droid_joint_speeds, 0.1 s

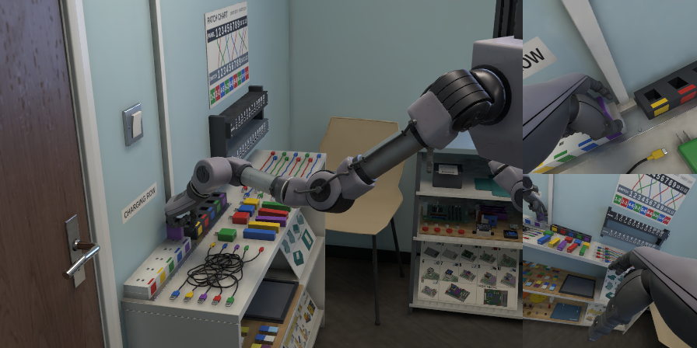R joints 10 -3 122 33 -88 -11, 499 -127 154, 8 40 -91, 86 44 26, 96, tips 15 -12 123, 26 105 124, 5 106 125, -16 106 122, -40 102 103. L joints 37 28 54 13 -55 33, 640 573 69, 15 -15 -98, -73 -68 -1, 15, tips 21 -34 124, 25 -96 125, 5 -33 74, -11 -33 67, -26 -32 61. Torso joints 458. Base. Camera -812 1231 785, 80 -50 -34, -54 -84 -3

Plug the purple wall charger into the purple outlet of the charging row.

[-0.01, 0.00, 0.01, 0.00, 0.00, 0.00, 0.00, 0.000, 0.000, 0.000, 0.000, 0.000, 0.000, 0.000, 0.000, 0.000, 0.000, 0.000, 0.000, 0.000, 0.000, 0.000, -0.06, -0.02, -0.03, -0.01, 0.08, 0.01, 0.83, 0.000, 0.000, 0.000, 0.000, 0.000, 0.000, 0.000, -0.010, 0.007, 0.000, 0.000, 0.000, 0.000, 0.000, 0.000, -0.001, 0.000, 0.000, 0.00]
